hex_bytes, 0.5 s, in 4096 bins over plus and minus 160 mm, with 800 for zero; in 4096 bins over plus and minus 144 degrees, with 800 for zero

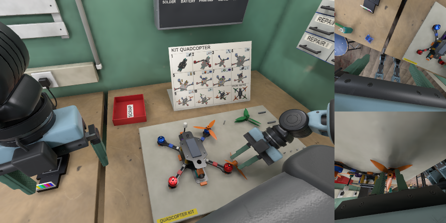R 244 502 285, -65 75 -16, 48 23 -85, 28. L -176 272 135, 0 100 0, 91 0 42, 110. Base. Head -25 43. Camera 1369, 0 68 73, 100 0 0

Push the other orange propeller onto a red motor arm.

800800800800800800FFF800800800800800800000800800800800800
